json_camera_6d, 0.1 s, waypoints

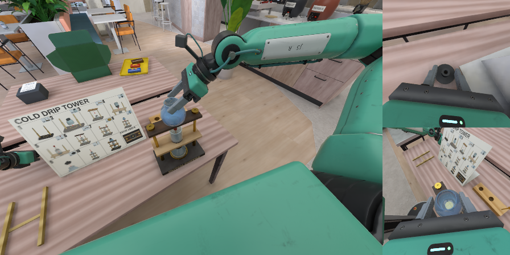R -62 -81 408, -71 51 49, -11 -77 63, 64. L -737 118 644, -3 -10 99, 100 -3 3, 44. Base. Camera 1361, 0 -64 -77
{"right": {"position": [-0.062, -0.081, 0.408], "rotation": [-0.692, -0.398, -0.603, -0.111, -0.766, 0.634], "gripper": 0.064}, "left": {"position": [-0.737, 0.118, 0.644], "rotation": [-0.024, -0.994, -0.105, 0.999, -0.026, 0.027], "gripper": 0.044}, "base": [0.000, 0.000, 0.000]}

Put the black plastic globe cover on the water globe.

{"right": {"position": [-0.062, -0.080, 0.408], "rotation": [-0.689, -0.398, -0.605, -0.108, -0.770, 0.629], "gripper": 0.065}, "left": {"position": [-0.737, 0.117, 0.643], "rotation": [-0.020, -0.995, -0.098, 1.000, -0.022, 0.022], "gripper": 0.004}, "base": [0.000, 0.000, 0.000]}
